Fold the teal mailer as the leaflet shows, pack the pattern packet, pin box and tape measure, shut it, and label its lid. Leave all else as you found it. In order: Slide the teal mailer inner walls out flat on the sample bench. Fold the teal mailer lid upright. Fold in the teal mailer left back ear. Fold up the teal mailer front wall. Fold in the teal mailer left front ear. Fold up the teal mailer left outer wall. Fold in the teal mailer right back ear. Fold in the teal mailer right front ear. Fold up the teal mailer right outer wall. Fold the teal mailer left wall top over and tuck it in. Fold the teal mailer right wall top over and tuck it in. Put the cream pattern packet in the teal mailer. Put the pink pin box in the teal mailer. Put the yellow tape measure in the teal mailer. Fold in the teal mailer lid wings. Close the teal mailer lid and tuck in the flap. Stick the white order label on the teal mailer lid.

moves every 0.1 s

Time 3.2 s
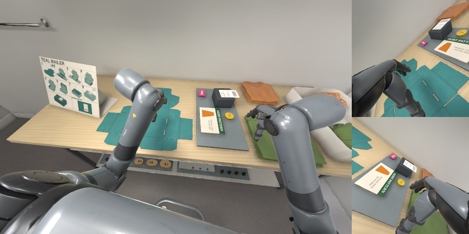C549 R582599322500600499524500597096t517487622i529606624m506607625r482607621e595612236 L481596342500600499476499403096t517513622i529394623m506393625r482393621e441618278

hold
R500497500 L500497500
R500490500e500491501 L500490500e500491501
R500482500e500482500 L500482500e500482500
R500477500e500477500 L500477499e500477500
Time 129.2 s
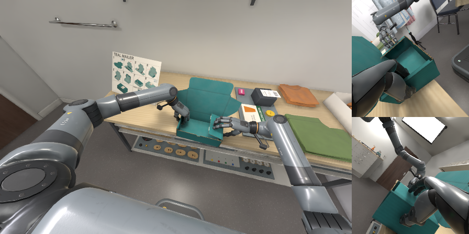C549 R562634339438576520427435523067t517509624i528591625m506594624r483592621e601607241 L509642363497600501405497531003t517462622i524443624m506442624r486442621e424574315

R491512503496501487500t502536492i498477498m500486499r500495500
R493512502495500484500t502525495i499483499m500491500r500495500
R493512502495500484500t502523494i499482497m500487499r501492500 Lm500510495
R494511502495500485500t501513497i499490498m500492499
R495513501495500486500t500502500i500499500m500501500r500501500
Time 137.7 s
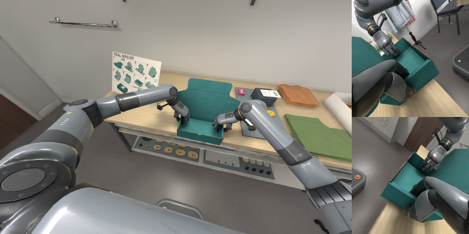C549 R566643346504600499405504531018t516527623i525562624m506563624r486564621e606594256 L509642363497600501405497531003t517463622i524443624m506443624r487444620e424574315

Rt501493501i501511501r499509500
Rt501498500m500505500
hold
Rt500501500
R501490499
R502471497
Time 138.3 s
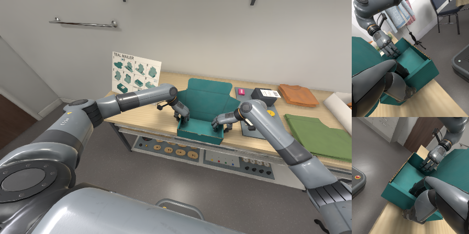C549 R566643346504600499405504531030t517523623i526570625m506570624r485570621e607594256 L509642363497600501405497531003t517463622i524443624m506443624r487444620e424574315

R502456492501502501500
R501452485501508502500
R498456481500513503500t500495500i501506500m500506500r499506500 L500501502500498500500
R492463481500516502500t500489500i501512500m500512500r499511500 L502501505500495500500
R486472484500518502500t500489500i501511500m500511500r499511500 L503500509500491500500
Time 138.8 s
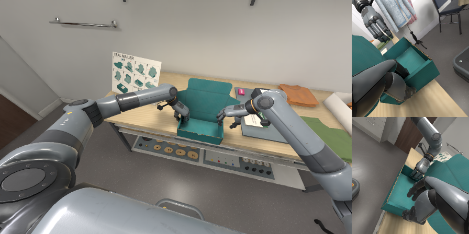C549 R565619339501600500411500546040t517519624i526576625m506575624r485576621e614589248 L509642364497600500404497528003t517463622i524443624m506443624r487443620e424574315

R482481488500519502500 L504501512500488500500
R480486491501519501500 L504501513500487500500
R478487491501519501500 L505500513501487500500
R478487490501519501500 L505500513501487500500
R478488490500519501500 L505500512500487500500
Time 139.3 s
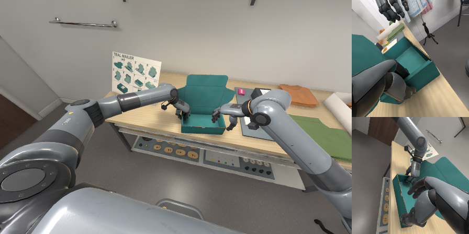C549 R554610333499600502433498574054t517511623i527582625m506582624r484582621e615591243 L511641370497600500400497505003t517463622i524443624m506443624r487443620e425574315

R479488490500519501500 L504500512500487500500
R479488491501518501500 L504500512501487500500
R484491494501514501500 L504500512501487500500
R492496497500507500500 L505500512500487500500
R498499499 L504500510500490500500t503480492i499513495m500505498r500501500e504497503
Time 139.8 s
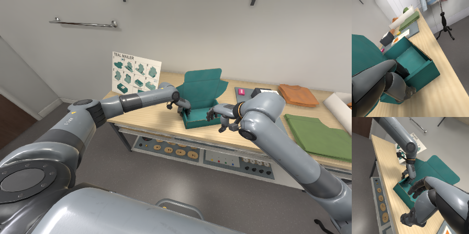C549 R546605329499600503456497590054t517511623i527582625m506582624r484582621e612594245 L514641376497600499402497481003t517463622i524443624m506443624r487443620e427575315

Lt500501500i500501500m500501500r500500501
Li500499500m500499500r500499500
Lt500501500i500498500m500498500r500498499
Lt500500499i500498500m500497500r500497499
Lt500502500i500497500m500497500r500497500
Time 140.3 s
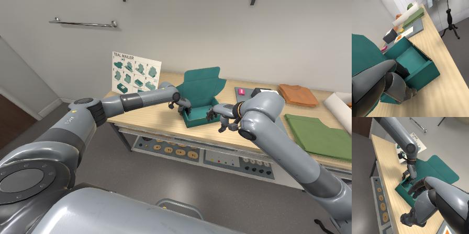C549 R545605329499600503456497590054t517511623i527582625m506582624r484582621e612594245 L514641378497600499403497477009t517466623i525441625m506440625r486441620e427574316

Lt500509500i501491500m500492500r499492501
Lt500511501i501488500m500490500r499490501
Li501492500
hold
hold
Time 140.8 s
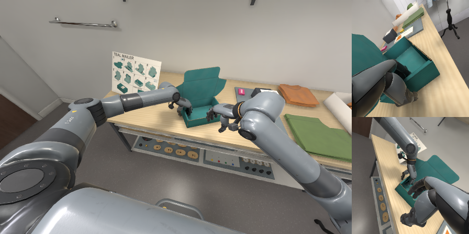C549 R545605329499600503456497590054t517511623i527582625m506582624r484582621e612594245 L514641378497600499403497477031t517477623i526430625m506430625r485430621e427574316

hold
L501489498500498500500
L502471494500495500500
L502456488501493499500
L502451481501493498500
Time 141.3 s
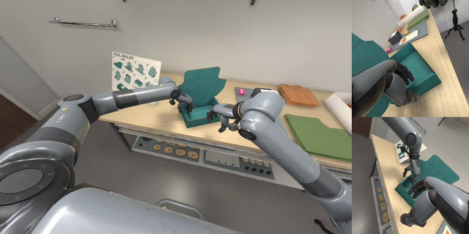C549 R545605329499600503456497590054t517511623i527582625m506582624r484582621e612594245 L515628374498600500405498470031t517477624i526430625m506430625r485430621e422570315

L496453477501493497500t500495500i500505500m500505500r500505500
L486457476501492497500
R500500500 L474462476501492497500t500495500i500505500m500505500r500505500e462477481
L465467475500491497500t500496500i500505500m500505500r500505500
L461469475500491497500t500496500i500505500m500505500r500505500
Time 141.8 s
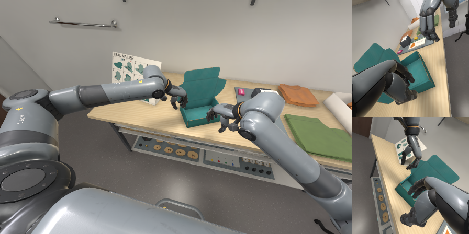C549 R546605329499600503456497590054t517511623i527582625m506582624r484582621e612594245 L503607361503600502411504455018t517471624i525436625m506437625r486437621e403559306

L459470475501491497500t500496500i500505500m500505500r500505500
L468477481500493498500t500496500i500505500m500505500r500506500
L485490491t500496500i500505500m500505500r500506500
L497499499499499500500t500496500i499505500m500506500r501506500
Lt500496500i499506500m500506500r500506500
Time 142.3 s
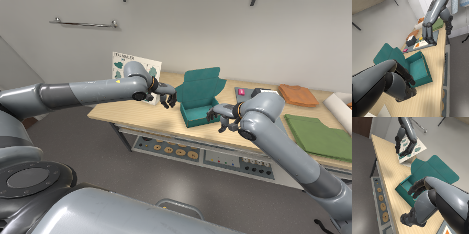C549 R546605329499600503456497590054t517511623i527582625m506582624r484582621e612594245 L493599355506600504415507448006t517465624i524443625m506444625r487445621e392549295

Lt500496500i499506500m500505500
Lt500495500 B500500498
Lt500495500 B499500493
Lt500497499i500503499m500502499 B498500484
Lt502484493i499510495m500505497 B497500474
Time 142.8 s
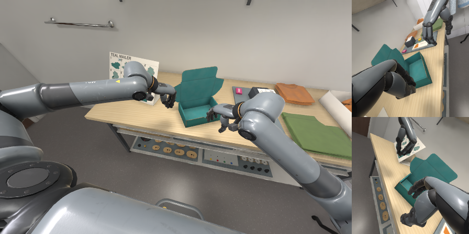C549 R546605329499600503456497590054t517511623i527582625m506582624r484582621e612594246 L493599355506600503415507448000t517460624i524449625m506449625r487449621e391549294

L502499500t502481492i499512495m500506497 B496500466
R502500499 Lt502487495i499508496m500503498 B495500459
Lt501496499i500503499m500501500 B494500452
Lt501500500i500501499m500499500 B493500445
B493500439
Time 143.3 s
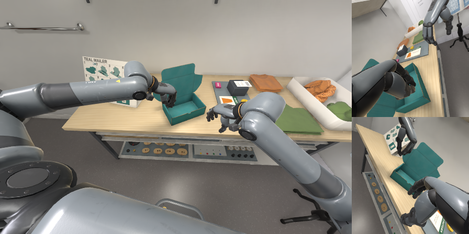C549 R546605329499600503456497590054t517511623i527582625m506582624r484582621e612594244 L493599355506600503415507448000t516459623i524448625m506450624r487449621e392549295

L501500499 B492501433
Lt500498499m500501500 B491501428
B491501423
B491501420
L500500500 B490501418
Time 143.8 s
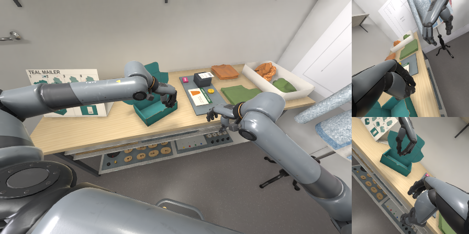C549 R546605329499600503456497590054t517511623i527582625m506582624r484582621e611594248 L493599355506600503415507448000t516459623i524448624m506450624r487449621e389549292

B489501417
R500499499 B489501415
L500499499 B490501415
B490501416
B490501418
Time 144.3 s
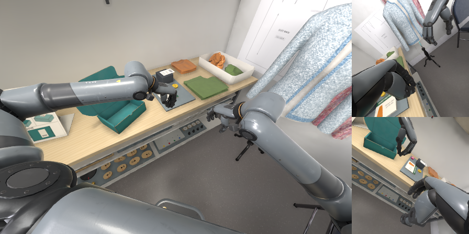C549 R546605329499600503456497590054t517511623i527582625m506582624r484582621e611594248 L493599355506600503415507448000t516459623i524448624m506450624r487449621e389550292

R500500500 L500500500 B490501420
Lt501497500i500503500 B491501424
B492501429
Li500503499 B492501434
B492501439
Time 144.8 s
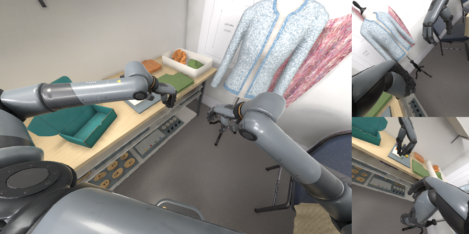C549 R546605329498600503456497590054t517511623i527582625m506582624r484582621e612594244 L493599355506600503415507448000t517459623i524448625m506450624r487449621e392550295

R499500500 L499500500 B493501446
B495501453
R499500500 L499500500 B496501460
B496501467
R499500501 L499500500 B497500476
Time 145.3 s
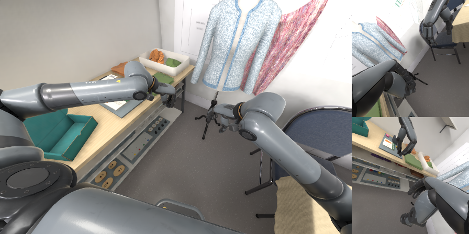C549 R546605329499600503456497590054t517511623i527582625m506582624r484582621e612594245 L493599355506600503415507448000t517459623i524448625m506450624r487449621e391549294

B498500485
R498500500 L498500500 B499500493
B503500497
Lt500498499 B511500500
B520500500
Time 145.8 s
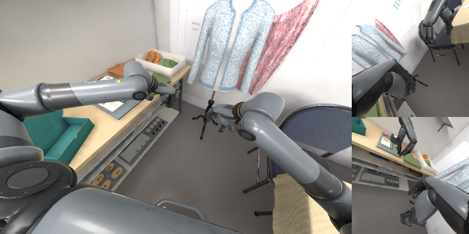C549 R545605329499600503456496590054t517511623i527582625m506582624r484582621e612594246 L493599356506600504415507448000t517459623i524448625m506450624r487449621e392549296

B530500499
B539500497
B547500497
Lt501497499 B553500497
R501500501 B559500498
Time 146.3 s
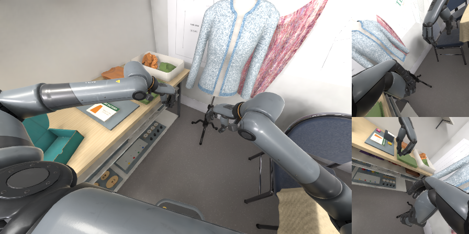C549 R545605329499600503456497590054t517511623i527582625m506582624r484582621e611594242 L493599355506600504415507448000t517459623i524448625m506450624r487449621e391549292

B564500498
B568500498
Lt500498499 B570500499
B570500499
B569500499
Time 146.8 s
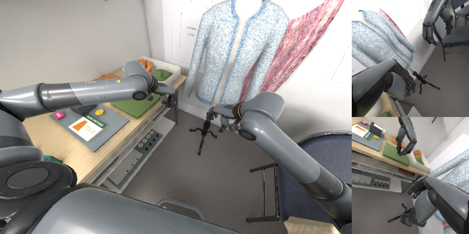C549 R546605329499600503456497590054t517511623i527582625m506582624r484582621e611594241 L493599355506600503415507448000t516460623i524448625m506450624r487449621e391549291

B566500499
Lt501497500 B563500499
B558500499
B552500499
B544500500
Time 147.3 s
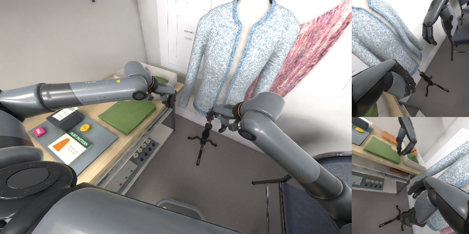C549 R546605329499600503456497590054t517511623i527582625m506582624r484582621e611594242 L493600355506600503415507448000t517459623i524448625m506450624r487449621e391549292

B536500500
B528500500
B518500500
Lt500498499 B508500500
B502500505
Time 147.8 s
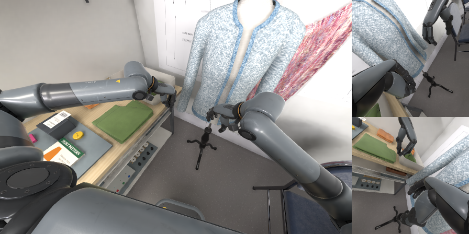C549 R545605329499600503456497590054t517511623i527582625m506582624r484582621e612594244 L493600355506600503415507448000t516459623i524448625m506450624r487449621e391549294

B500500514
B499500525
L498500501 B499500536
R498500502 B500500545
Lt501497499 B500500553
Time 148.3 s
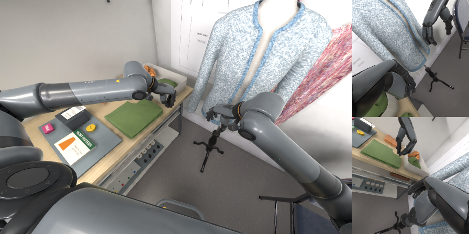C549 R545605329499600503456497590054t517511623i527582625m506582624r484582621e612594242 L492599355506600503415507448000t516459623i524448625m506450624r487449621e393549296

L499500499 B500500560
R499500499 L499500499 B500500566
B500500572
B500500576
B500500580
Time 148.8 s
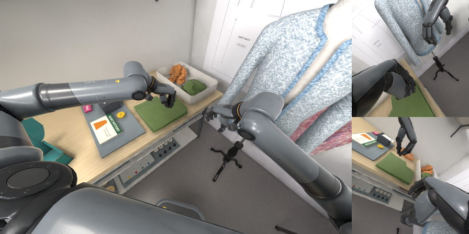C549 R545605329499600503456497590054t517511623i527582625m506582624r484582621e613594242 L492599355506600503415507448000t517459623i524448625m506450624r487449621e394549297

Lt500498499 B500500582
B500500583
B500500582
Lt501497500 B500500579
B499500576
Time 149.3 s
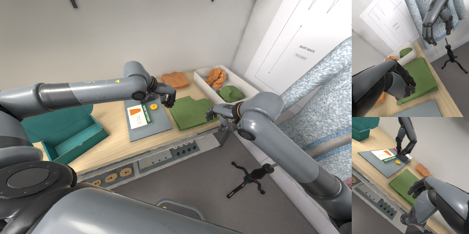C549 R545605329499600503456497590054t517511623i527582625m506582624r484582621e613594242 L492599355506600503415507448000t516460623i524448625m506450624r487449621e394549297

B499500571
B500500565
B500500557
B500500549
R501500500 Lt500498499 B500500541
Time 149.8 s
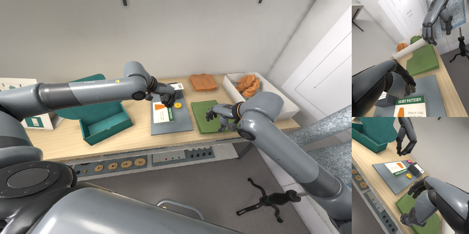C549 R545605329499600503456497590054t517511623i527582625m506582624r484582621e612594243 L492599355506600503415507448000t517459623i524448625m506450624r487449621e393549296

B500500531
L501500500 B500500521
R502500499 B500500510
L502500500
Lt501497499
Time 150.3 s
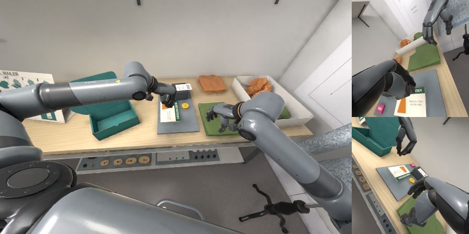C549 R546605329499600503456497590054t517511623i527582625m506582624r484582621e612594245 L493599355506600503415507448000t516460623i524448625m506450624r487449621e391549294

hold
hold
hold
R500502500 L500502500
R500509500e500509500 L500509500e500509500
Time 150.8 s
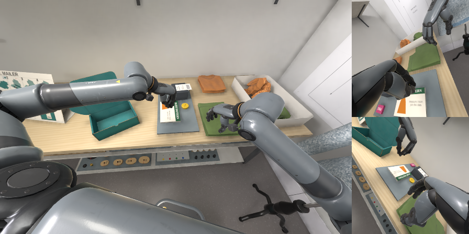C549 R546605329499600503456497590054t517511623i527582625m506582624r484582621e612594245 L493600355506600504415507448000t517459623i524448625m506450624r487449621e392549295

R500517500e500518500 L500517500t500498499e500517500
R500524500e500523499 L500524500e500523500
R500525500e500523498 L500526500e500523500
R500524500e500522499 L500524500t501497500e500523500
R500521500e500521500 L500521500e500522500
